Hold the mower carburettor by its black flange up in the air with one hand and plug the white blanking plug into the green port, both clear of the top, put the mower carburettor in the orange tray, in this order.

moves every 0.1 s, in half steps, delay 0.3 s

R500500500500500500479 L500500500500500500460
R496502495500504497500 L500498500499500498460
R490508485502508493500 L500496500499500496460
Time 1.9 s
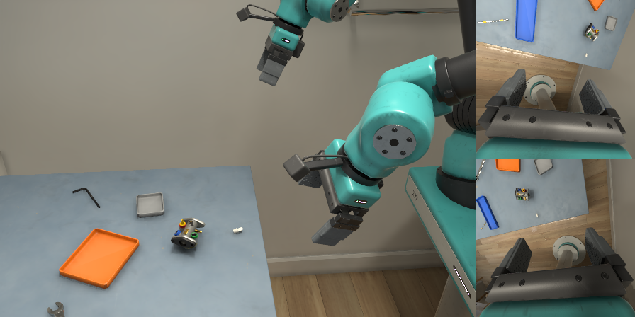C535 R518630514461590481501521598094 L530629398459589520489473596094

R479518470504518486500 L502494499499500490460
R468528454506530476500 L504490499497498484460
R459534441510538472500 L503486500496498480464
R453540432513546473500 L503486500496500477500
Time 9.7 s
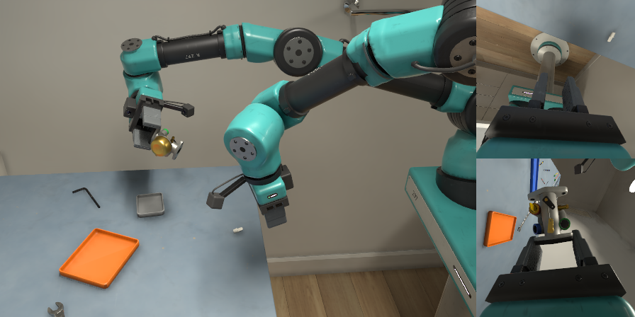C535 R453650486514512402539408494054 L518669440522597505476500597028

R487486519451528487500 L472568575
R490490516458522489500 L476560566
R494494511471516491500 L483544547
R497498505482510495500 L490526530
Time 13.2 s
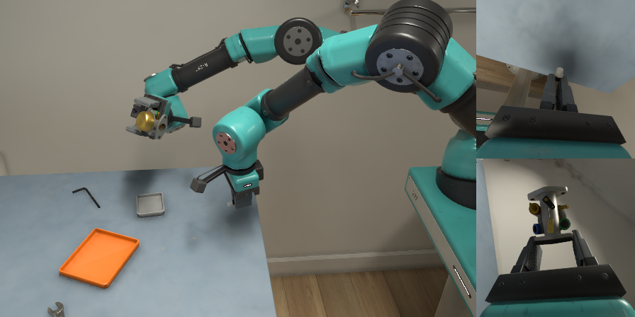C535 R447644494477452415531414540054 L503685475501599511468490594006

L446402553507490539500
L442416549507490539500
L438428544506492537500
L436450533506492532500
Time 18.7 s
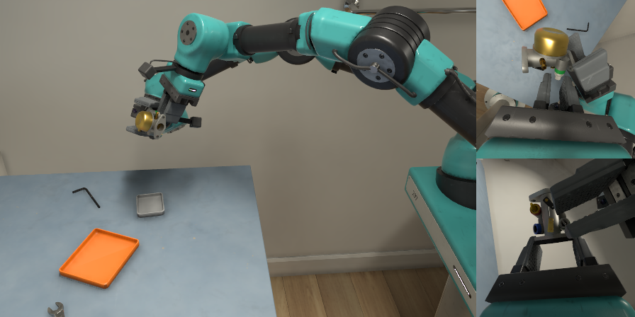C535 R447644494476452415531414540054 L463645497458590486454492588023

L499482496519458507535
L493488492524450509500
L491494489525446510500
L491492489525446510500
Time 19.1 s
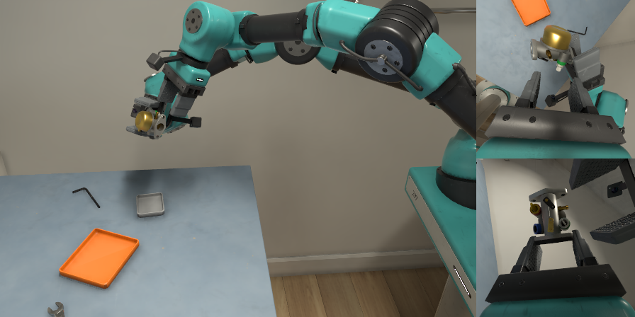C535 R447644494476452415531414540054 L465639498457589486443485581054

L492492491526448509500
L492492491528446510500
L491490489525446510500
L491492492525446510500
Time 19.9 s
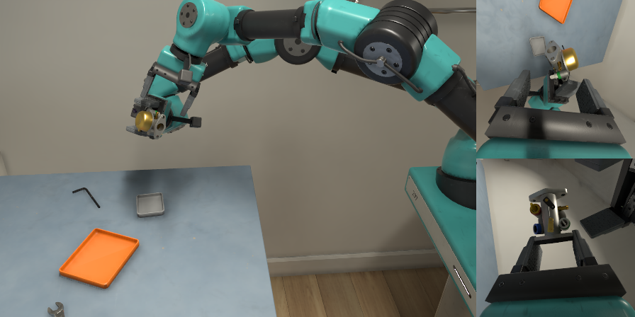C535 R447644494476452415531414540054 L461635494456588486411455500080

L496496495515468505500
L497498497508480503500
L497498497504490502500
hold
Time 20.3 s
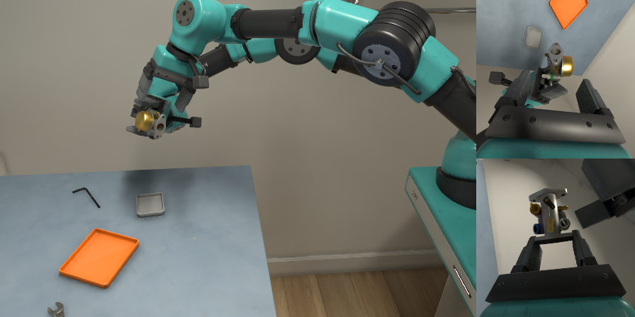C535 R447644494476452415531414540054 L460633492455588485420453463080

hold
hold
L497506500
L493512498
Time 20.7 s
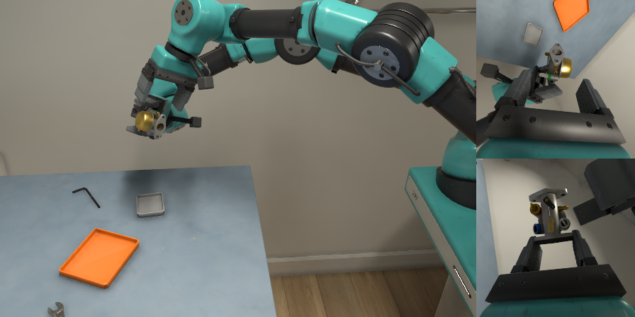C535 R447644494476452415531414540054 L459633491455588484423453456080

L489522496500502500500
L485528495
L482532495
L483530496
L487524498
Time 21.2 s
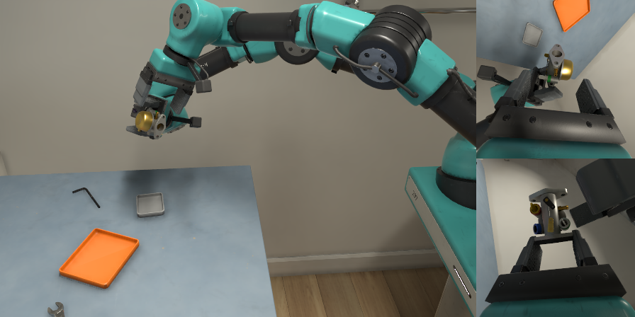C535 R447644494476452415531414540054 L458635491455588485423453457080

L490516498
hold
hold
L500500500500500500460
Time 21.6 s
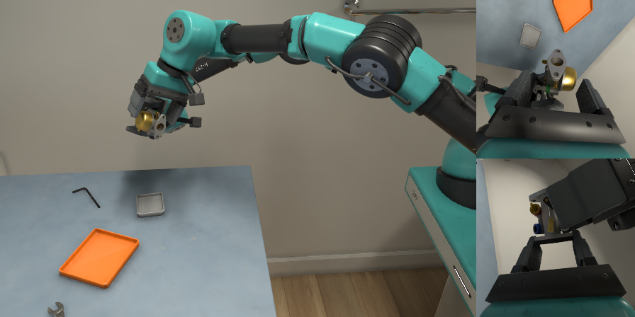C535 R447644494476452415531414540054 L455642490455588485423453457080

L500502500500500500460
L500500500500500500460
L500500500500500500460
R500500500 L499498498500500500460
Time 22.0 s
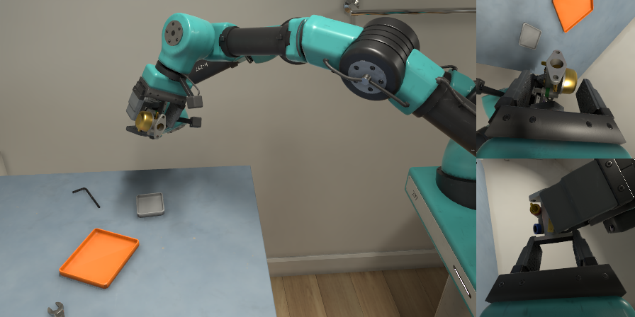C535 R447644494476452415531414540054 L454643490455588485423453457073

L501500502500500500460
L500500500500500500460
L501500502500502500460
hold
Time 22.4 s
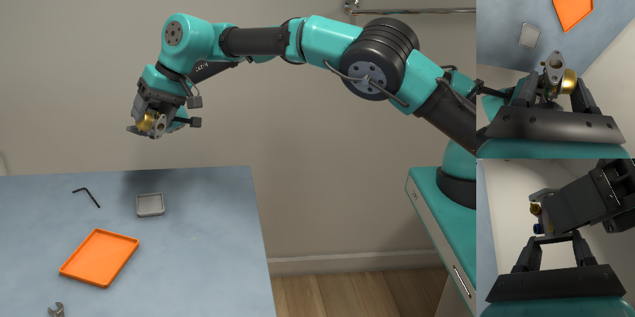C535 R447644494477452415531414540054 L454643490455588485423453457056

hold
hold
hold
hold
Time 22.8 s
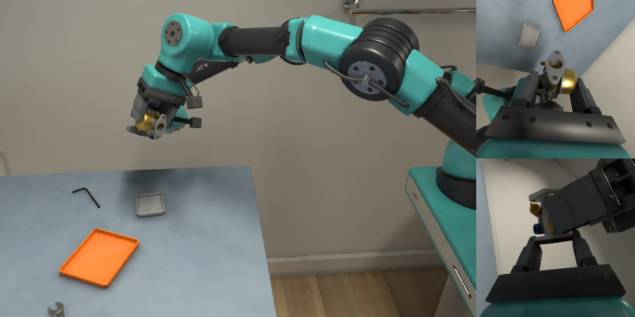C535 R447644494477452415532414540054 L454643490456588485423454457056

L500500500
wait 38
L500500500498500501519
hold
hold
hold
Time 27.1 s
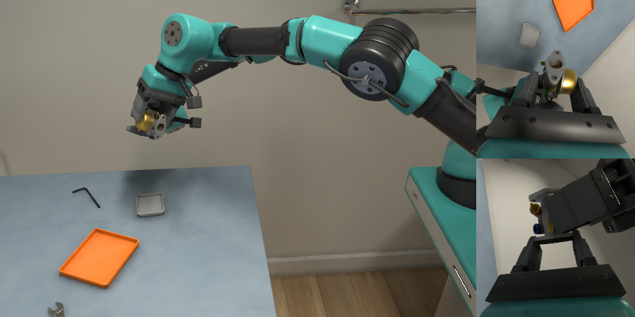C535 R447644494477452415532414540054 L454643490456588485422454457056

L501498502
L504492502
L508482503
L515470505
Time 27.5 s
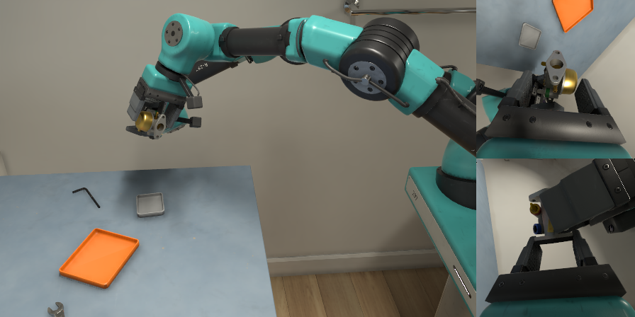C535 R447644494476452415531414540054 L454643490455588485423453457075

L519460507
L522454507
L522458507
L517470507
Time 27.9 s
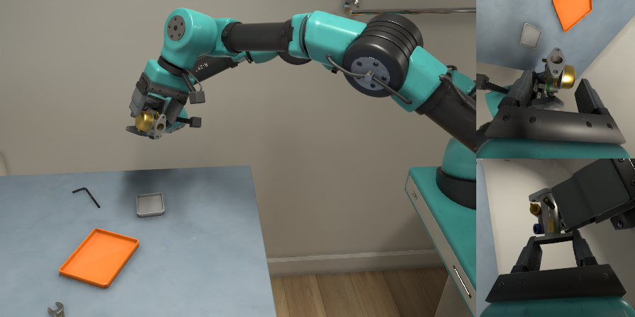C535 R447644494476452415531414540054 L456638491455588485423453457075

L508482503
L504492502
hold
hold
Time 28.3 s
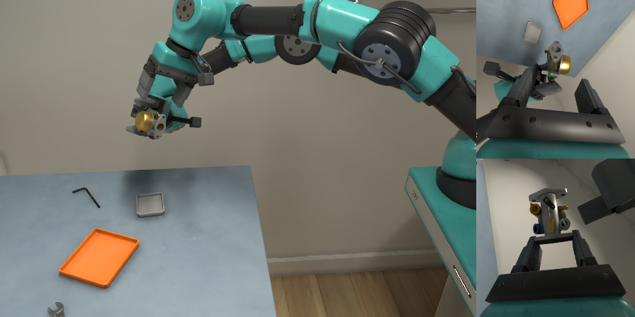C535 R447644494476452415531414540054 L460631492455588485423453457075

R500500500499500498500 L500498497
R499500498499502493500 L501490489
R497500497501504483500 L500476476
R495502494503506470500 L501456456
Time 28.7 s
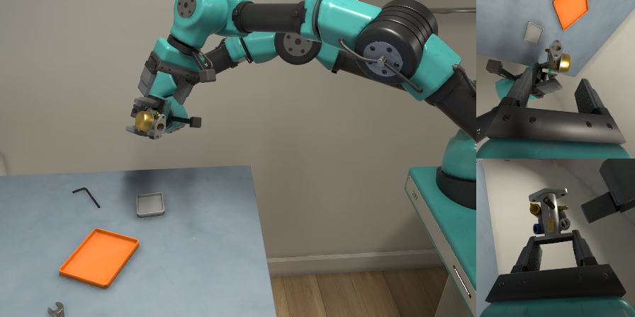C535 R447644494476452415531414540054 L461630492455588485423453457075

R492508491506510458500 L504436438
R487512485506512449500 L505422424
R486516481507514444500 L505418418
R485520473507514441500 L505422421
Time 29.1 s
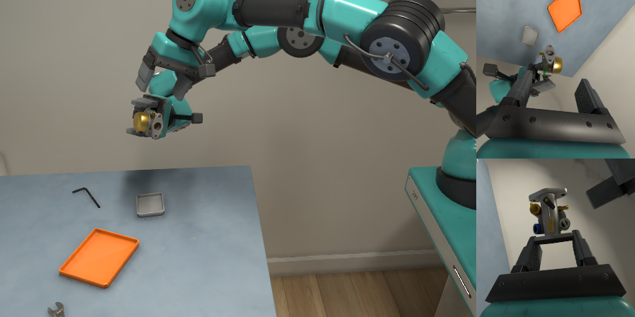C535 R446645493466458416518409538054 L461623485455588485423453457075

R484522469510514441500 L504430432
R482526465510514441500 L502448448
R483528462507516444500 L502468466
R484530464506514447500 L501486486
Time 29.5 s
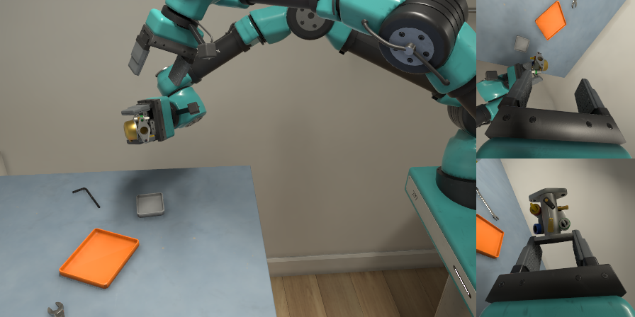C535 R443649489444481419482408534054 L462606469455588485423453457075

R485528465507512451500
R485524468506512458500
R488524471504510462500
R489524472505508466500
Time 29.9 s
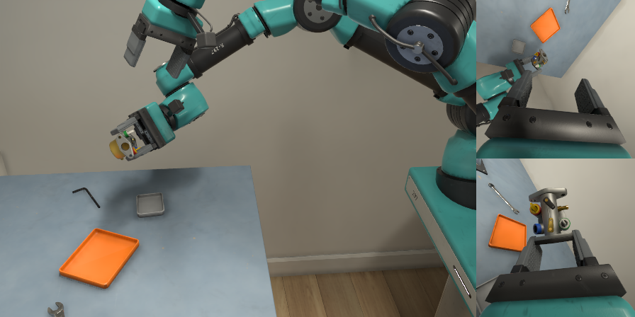C535 R439655481435511425449420532054 L462600462455588485423453457075

R490522474505508469500
R493520477503508473500
R494520478503508473500
R493520480503506473500
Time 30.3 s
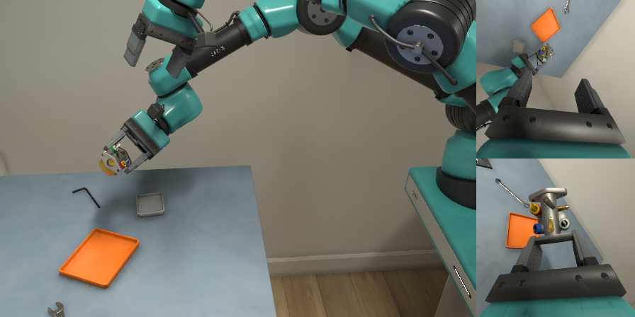C535 R437661475436532430431435534054 L462600462455588485423453457075

R493520480502506475500
R494520478503506476500
R493520480504508475500
R494522478503508473500
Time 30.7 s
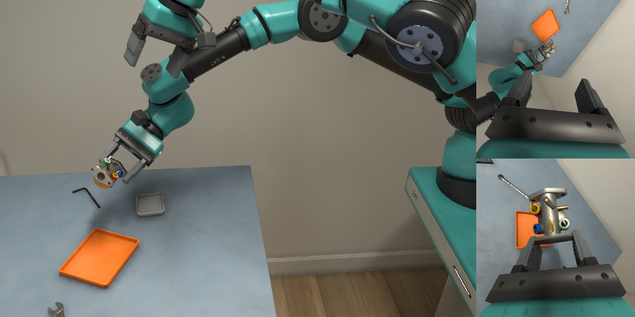C535 R435665470440546434421450536054 L462600462455588485423453457075

R494526478502508472500
R495528476504508468500
R493532474504508465500
R492538473505510463500
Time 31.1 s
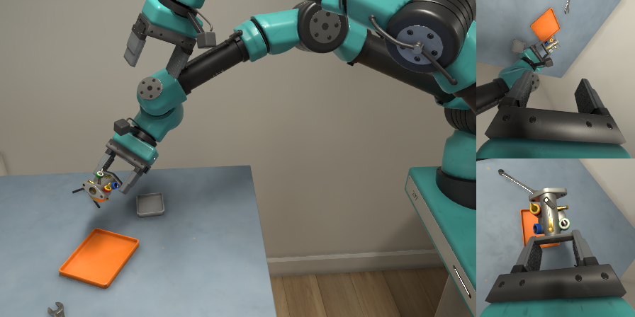C535 R434670466447559439415465540054 L462600462455588485423453457075

R492548470505510463500
R492562470502508469500
R491574471501506477500
R492576475502504487500
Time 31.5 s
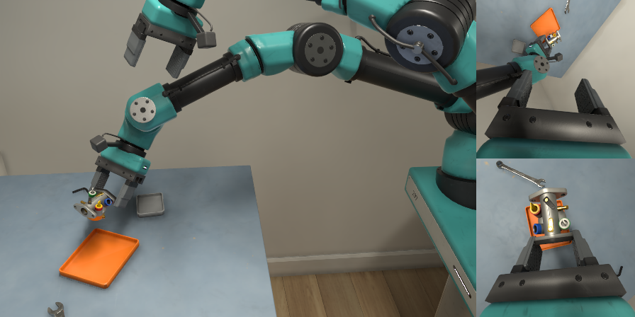C535 R432678460461573444411487544054 L462600462455588485423453457075

R494568481
R495550491
R497532497
R500516500
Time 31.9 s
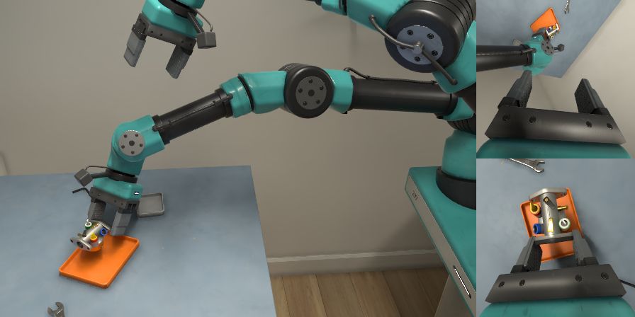C535 R430693454470579447412499548054 L462600462455588485423453457075

R501510502
hold
R500502500
hold
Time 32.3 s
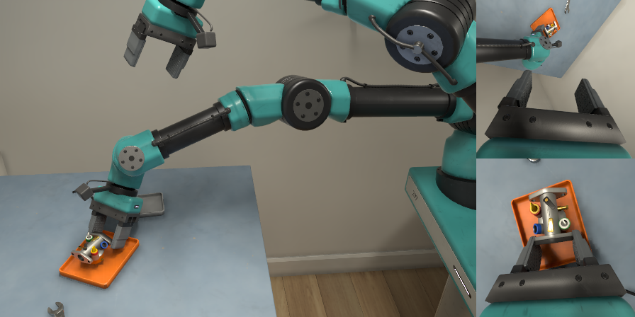C535 R430700454470579447412499548054 L462600462455588485423453457075

hold
R500500500500500500517
hold
hold
R500500500
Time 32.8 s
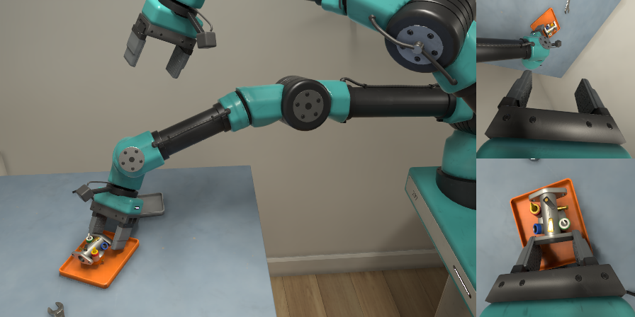C535 R430700454470579447412499548054 L462600462455588485423453457075

R500498500
R500492500
R500480500
R503460503
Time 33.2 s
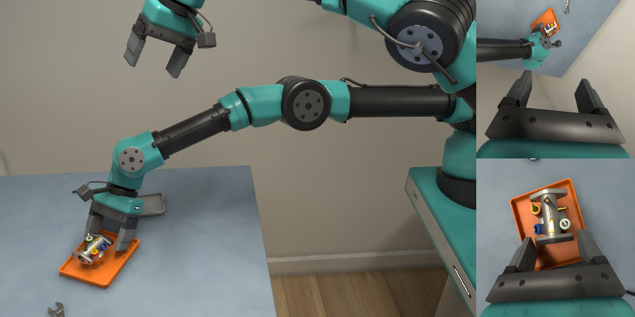C535 R430700454470579447412499548071 L462600462455588485423453457075

R502442506500500500523
R504426510
R506428510
R505440509
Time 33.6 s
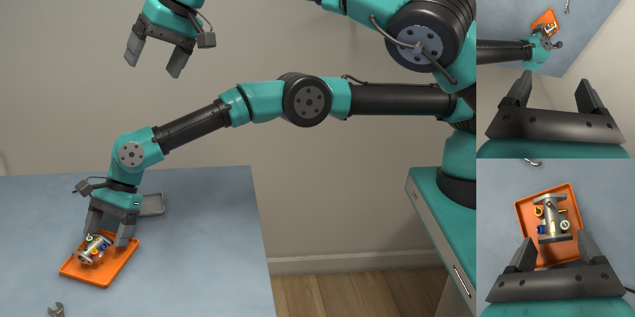C535 R430696454470579447412499548071 L462600462455588485423453457075

R505462506
R503482503
hold
hold
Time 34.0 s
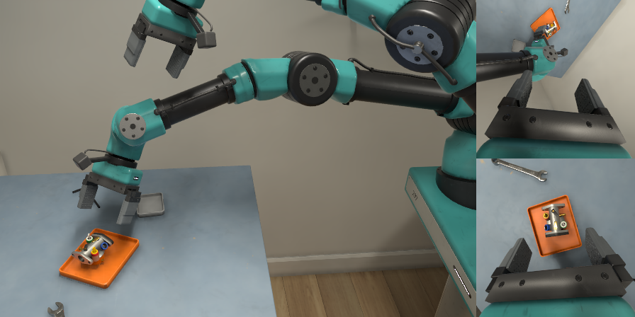C535 R431681456470579447412499548094 L462600462455588485423453457075

hold
hold
hold
hold
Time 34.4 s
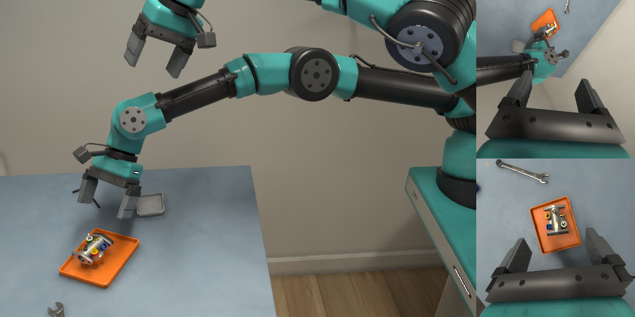C535 R431679456470579447412499548094 L462600462455588485423453457075

hold
hold
hold
hold
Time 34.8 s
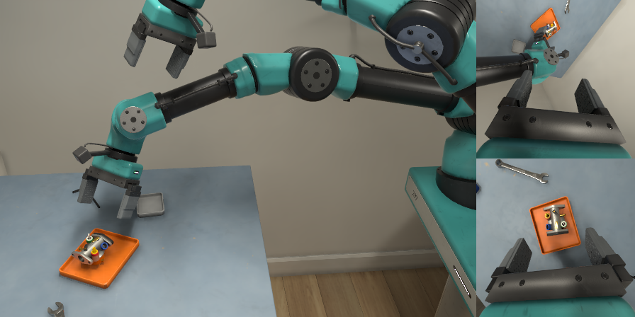C535 R431679456470579447412499548094 L462600462455588485423453457075

hold
hold
hold
hold
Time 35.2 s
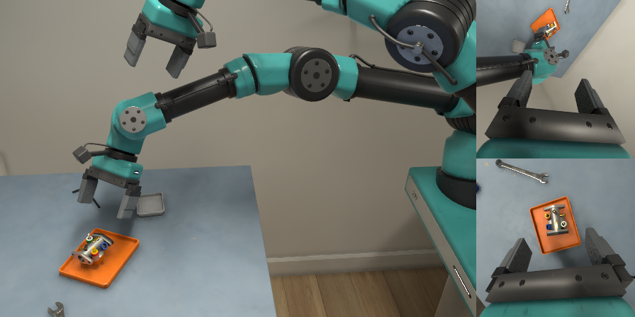C535 R431679456470579447412499548094 L462600462455588485423453457075

done
